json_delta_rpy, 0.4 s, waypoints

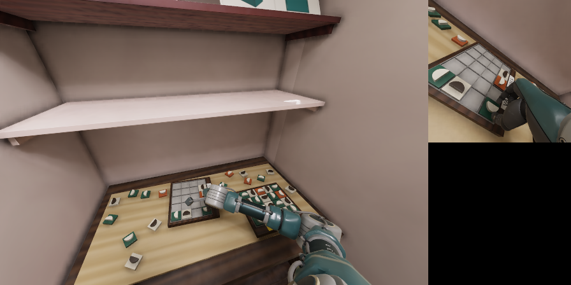R 515 -307 67, 3 1 -100, 91 -41 3, 11, tips 15 28 124, 16 64 126, 7 45 63, -11 43 56, -22 42 51. Base. Camera 126 -59 691, 70 -52 -49, -60 -80 0

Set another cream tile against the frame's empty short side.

{"arm": {"position": {"x": -44.6, "y": -120.4, "z": 12.0}, "rotation": {"roll": 0.3, "pitch": 0.6, "yaw": -17.2}, "grip": 0.18, "thumb": {"thumb_x": 0.0, "thumb_y": -3.9, "thumb_z": 0.0}, "index": {"index_x": -1.0, "index_y": 5.3, "index_z": 0.0}, "middle": {"middle_x": 0.1, "middle_y": -1.3, "middle_z": 9.5}, "ring": {"ring_x": 0.1, "ring_y": -2.2, "ring_z": 8.5}, "little": {"little_x": 0.4, "little_y": -2.1, "little_z": 7.3}}}
